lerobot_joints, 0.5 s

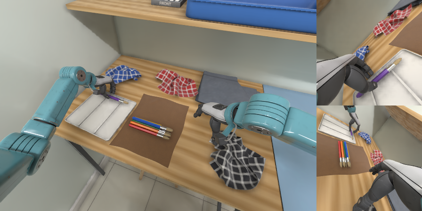R joints 64 44 -67 128 42 -78 49, 450 -110 902, 0 0 -100, 88 47 0, 96, tips 15 -12 123, 21 106 124, 4 106 125. L joints 44 28 -13 72 41 -64 -14, 637 332 818, 6 -1 -100, -96 28 -6, 22, tips 15 -28 124, 21 -65 126, 4 -65 125. Torso joints 271. Base. Head 9 49. Camera 160 12 1323, 65 10 -75, 15 -99 0
{"right_j1.pos": 64.3, "right_j2.pos": 44.5, "right_j3.pos": -66.8, "right_j4.pos": 128.4, "right_j5.pos": 41.6, "right_j6.pos": -77.5, "right_j7.pos": 48.8, "right_grip.pos": 100, "right_thumb_x.pos": 15.1, "right_thumb_y.pos": -12.1, "right_thumb_z.pos": 123.1, "right_index_x.pos": 21.2, "right_index_y.pos": 105.7, "right_index_z.pos": 124.2, "right_middle_x.pos": 4.0, "right_middle_y.pos": 106.4, "right_middle_z.pos": 125.3, "left_j1.pos": 44.1, "left_j2.pos": 28.2, "left_j3.pos": -13.2, "left_j4.pos": 72.5, "left_j5.pos": 40.7, "left_j6.pos": -64.2, "left_j7.pos": -14.5, "left_grip.pos": 22, "left_thumb_x.pos": 15.2, "left_thumb_y.pos": -28.4, "left_thumb_z.pos": 124.4, "left_index_x.pos": 21.4, "left_index_y.pos": -64.8, "left_index_z.pos": 125.5, "left_middle_x.pos": 3.8, "left_middle_y.pos": -65.1, "left_middle_z.pos": 125.4, "t1.pos": 271.2, "forward.pos": 0.0, "left.pos": 0.0, "turn_left.pos": 0.0, "pan.pos": 8.7, "tilt.pos": 48.8}

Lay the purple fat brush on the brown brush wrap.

{"right_j1.pos": 64.3, "right_j2.pos": 44.5, "right_j3.pos": -66.8, "right_j4.pos": 128.4, "right_j5.pos": 41.6, "right_j6.pos": -77.5, "right_j7.pos": 48.8, "right_grip.pos": 100, "right_thumb_x.pos": 15.0, "right_thumb_y.pos": -12.0, "right_thumb_z.pos": 123.1, "right_index_x.pos": 21.2, "right_index_y.pos": 105.6, "right_index_z.pos": 124.3, "right_middle_x.pos": 4.0, "right_middle_y.pos": 106.3, "right_middle_z.pos": 125.3, "left_j1.pos": 43.9, "left_j2.pos": 27.9, "left_j3.pos": -13.3, "left_j4.pos": 71.3, "left_j5.pos": 40.9, "left_j6.pos": -63.2, "left_j7.pos": -15.3, "left_grip.pos": 23, "left_thumb_x.pos": 15.4, "left_thumb_y.pos": -28.3, "left_thumb_z.pos": 124.4, "left_index_x.pos": 21.4, "left_index_y.pos": -64.9, "left_index_z.pos": 125.5, "left_middle_x.pos": 3.8, "left_middle_y.pos": -64.3, "left_middle_z.pos": 125.4, "t1.pos": 271.2, "forward.pos": 0.1, "left.pos": -0.1, "turn_left.pos": 0.0, "pan.pos": 8.7, "tilt.pos": 48.8}
